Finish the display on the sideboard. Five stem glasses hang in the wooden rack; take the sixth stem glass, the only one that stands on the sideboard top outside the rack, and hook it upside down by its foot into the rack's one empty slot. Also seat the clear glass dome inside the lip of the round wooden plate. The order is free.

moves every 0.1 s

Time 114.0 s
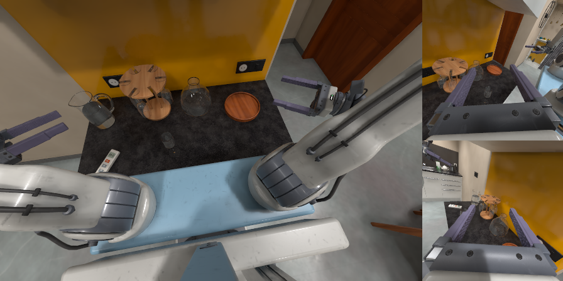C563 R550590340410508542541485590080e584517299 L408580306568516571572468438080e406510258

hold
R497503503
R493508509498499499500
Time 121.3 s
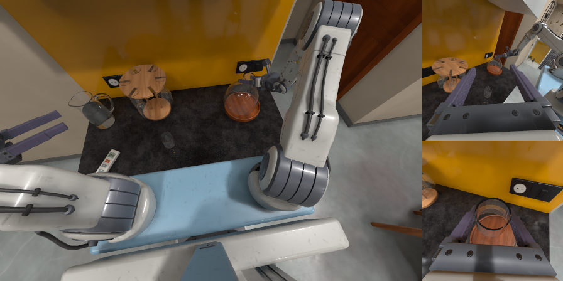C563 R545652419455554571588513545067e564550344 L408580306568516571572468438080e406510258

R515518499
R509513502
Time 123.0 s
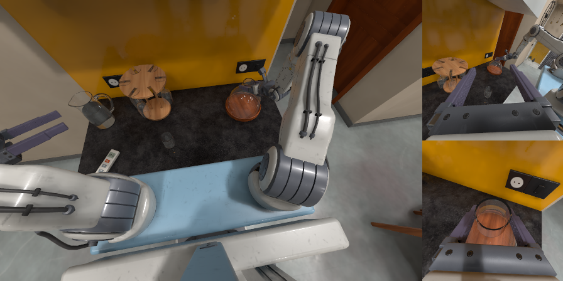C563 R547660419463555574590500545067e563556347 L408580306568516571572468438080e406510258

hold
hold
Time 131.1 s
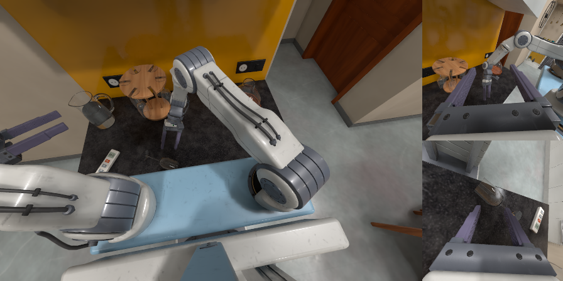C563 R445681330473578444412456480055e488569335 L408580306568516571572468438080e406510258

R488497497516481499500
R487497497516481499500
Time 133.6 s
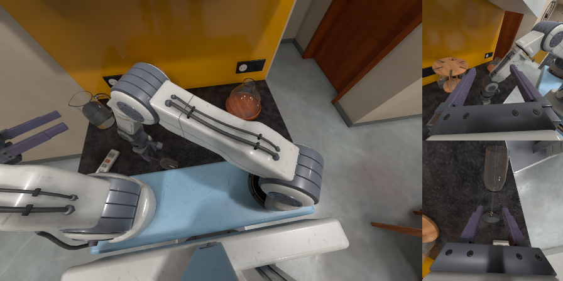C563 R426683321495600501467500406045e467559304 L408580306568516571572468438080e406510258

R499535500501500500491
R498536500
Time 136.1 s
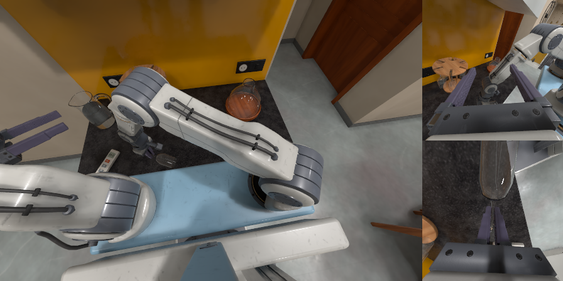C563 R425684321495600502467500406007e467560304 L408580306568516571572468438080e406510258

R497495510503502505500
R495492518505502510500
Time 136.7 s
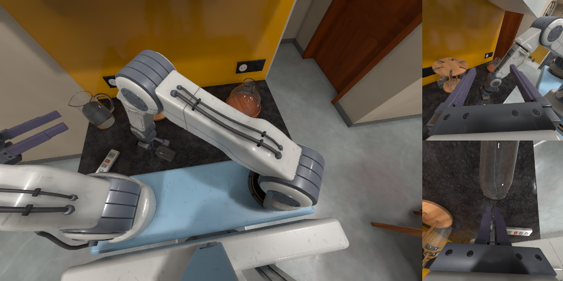C563 R423680331475596513463503407007e470554307 L408580306568516571572468438080e406510258

R502485531512502520500
R504483530513502520500
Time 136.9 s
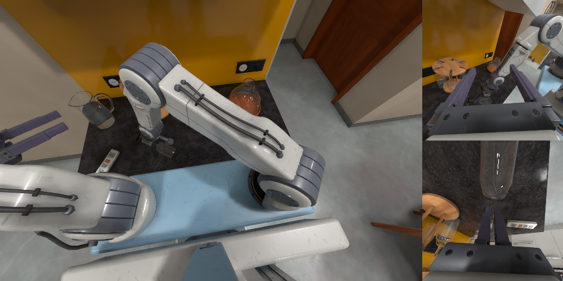C563 R424677338462590521461505408007e472553310 L408580306568516571572468438080e406510258

R505482527512502521500
R505480525512501521500
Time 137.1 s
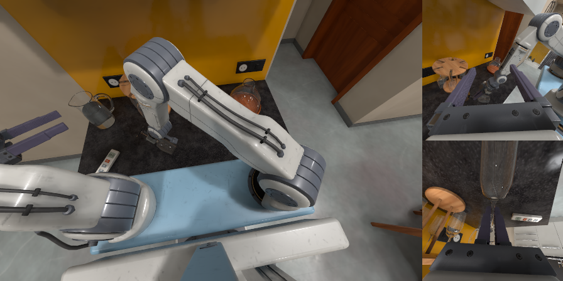C563 R424675341455585526460507409007e474552312 L408580306568516571572468438080e406510258

R505478523512501521500
R504477522512501521500
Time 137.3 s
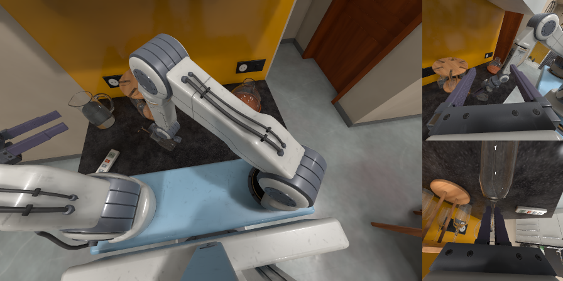C563 R425671346443575533458508410007e476552315 L408580306568516571572468438080e406510258

R505476521511501521500
R505475521511502522500
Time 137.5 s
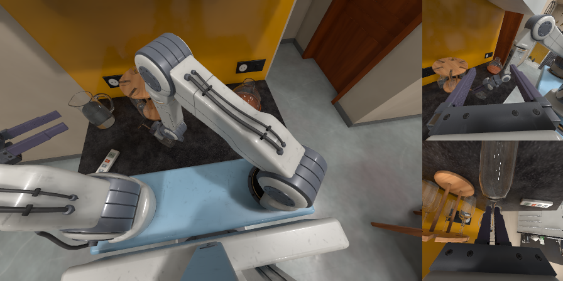C563 R426667350434565538457509410007e477553317 L408580306568516571572468438080e406510258

R505474521510502522500
R505474522510503522500
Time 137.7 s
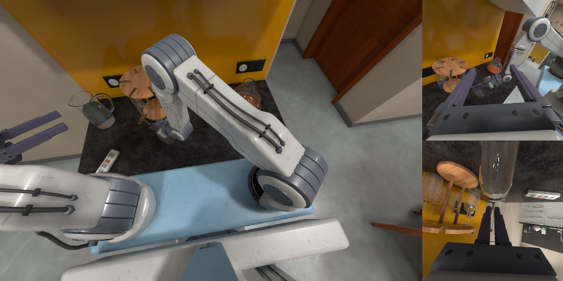C563 R427663353427554543454508411007e479555321 L408580306568516571572468438080e406510258

R505475524510503522500
R506477527509503522500
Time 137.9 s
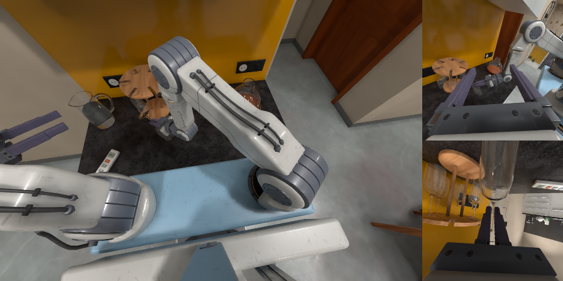C563 R428659357422542547452507413007e480558324 L408580306568516571572468438080e406510258

R507480530509503522500
R508483535509504522500
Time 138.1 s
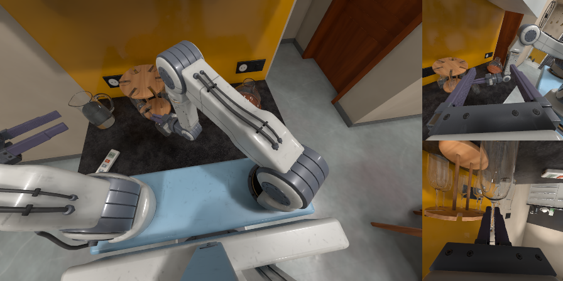C563 R429656362419530550449505414007e482562328 L408580306568516571572468438080e406510258

R508488538509505522500
R508493543509505521500
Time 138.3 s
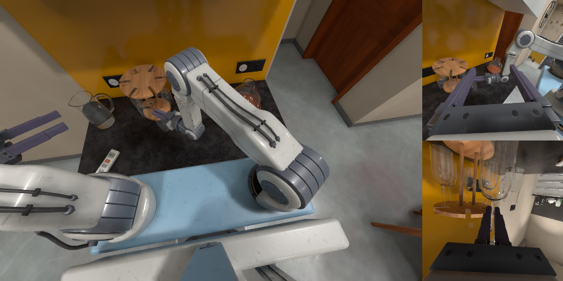C563 R430654369417517553446503416007e485568332 L408580306568516571572468438080e406510258

R508498545509505519500
R508501540507504514500
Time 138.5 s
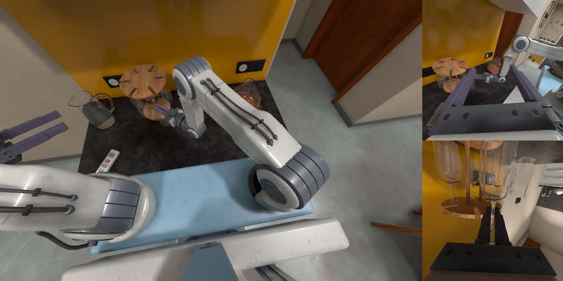C563 R431654377417505556444501417007e487575335 L408580306568516571572468438080e406510258

R506503532506504510500
R504502520
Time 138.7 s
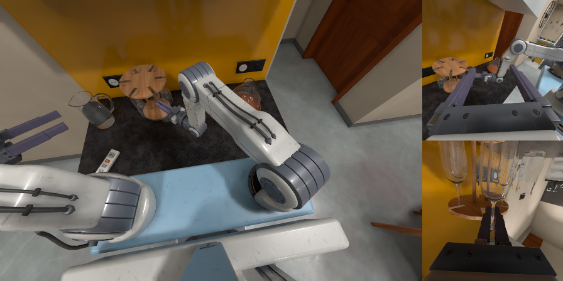C563 R432654382418499558442501418007e490581337 L408580306568516571572468438080e406510258

hold
R501500503500500501500
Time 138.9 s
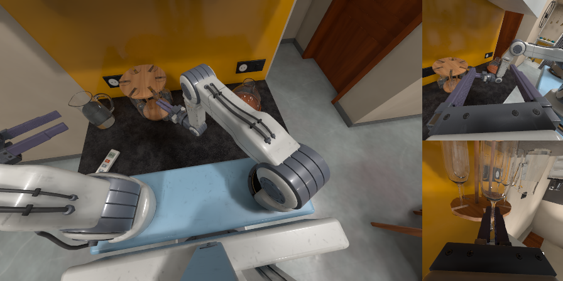C563 R432654383419497558442501419007e491583338 L408580306568516571572468438080e406510258

hold
R500500500
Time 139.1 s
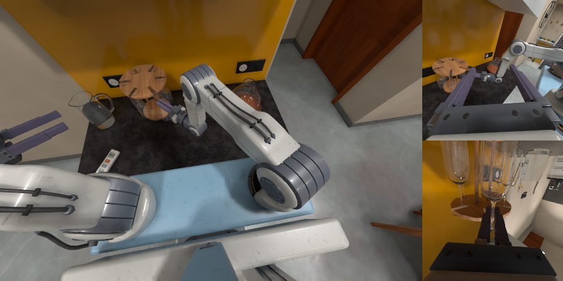C563 R432654383419497558442501419007e491583338 L408580306568516571572468438080e406510258

hold
R499500502
R497501505
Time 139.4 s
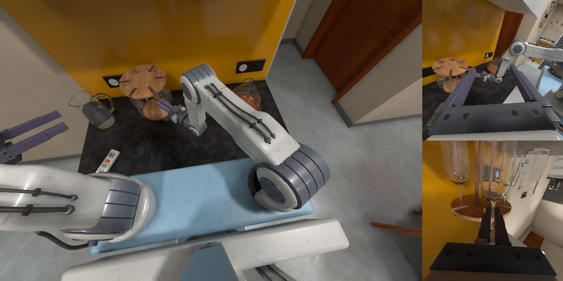C563 R432654383419497558442501419007e491583338 L408580306568516571572468438080e406510258

R494501508
R493501509501500501500
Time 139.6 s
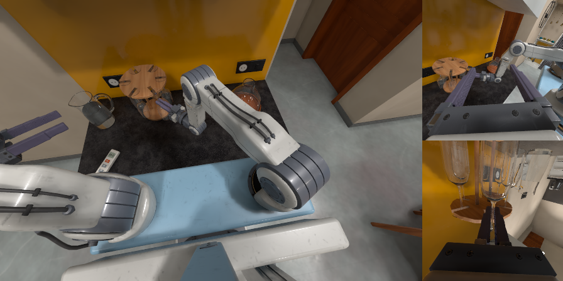C563 R431655385419497558442501419007e491584338 L408580306568516571572468438080e406510258

R492501510
R491501510
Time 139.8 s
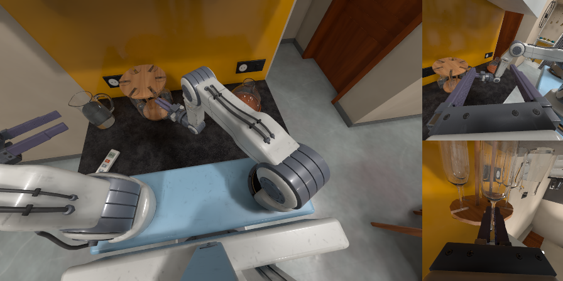C563 R430655387419496558442501419007e491585338 L408580306568516571572468438080e406510258

R490500511
R490500513
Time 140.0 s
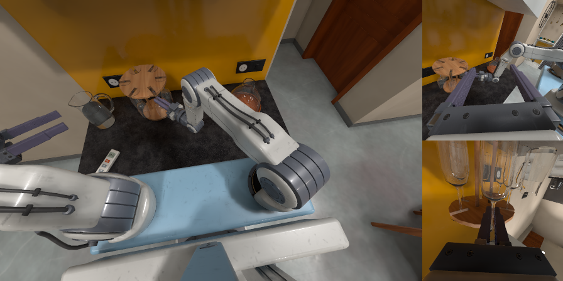C563 R428655388419496558442501419007e491586338 L408580306568516571572468438080e406510258

R489501514
R489502514
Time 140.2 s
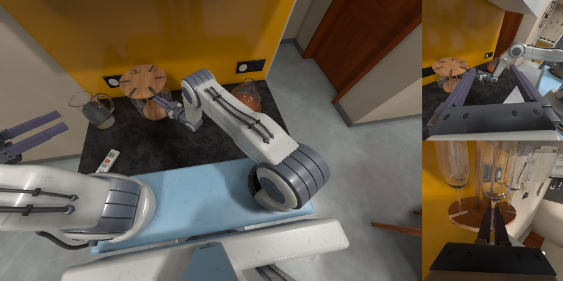C563 R427655390419496558442501419007e491587337 L408580306568516571572468438080e406510258

R490503512
R493506508
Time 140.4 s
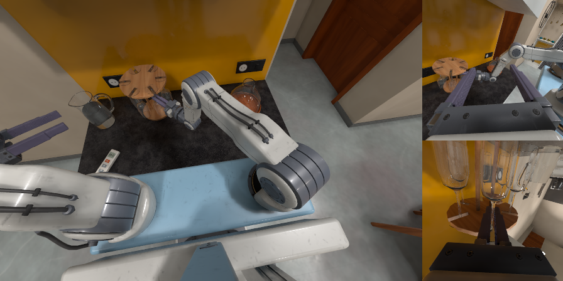C563 R424656393419496558442501419007e491588337 L408580306568516571572468438080e406510258

R497506505
R499504502
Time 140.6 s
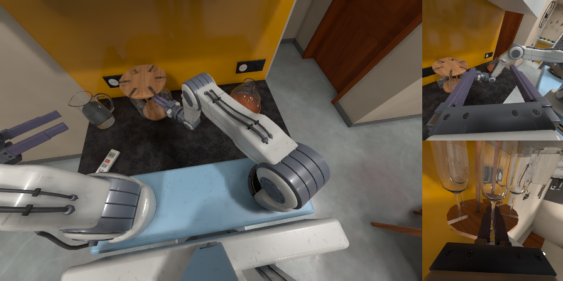C563 R424657394419496558442501419007e491590337 L408580306568516571572468438080e406510258

hold
hold
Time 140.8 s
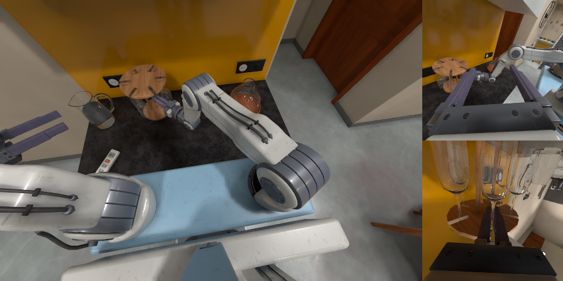C563 R424657394419496558442501419007e491591337 L408580306568516571572468438080e406510258

R500500500500500500517
hold
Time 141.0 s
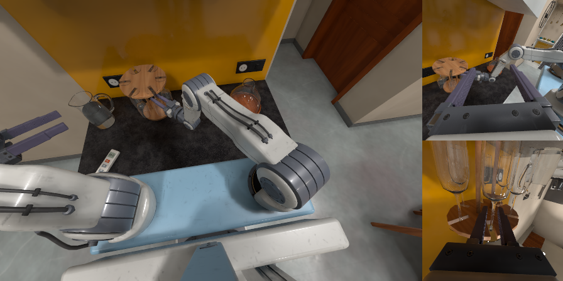C563 R424657394419496558442501419024e491591337 L408580306568516571572468438080e406510258

hold
hold
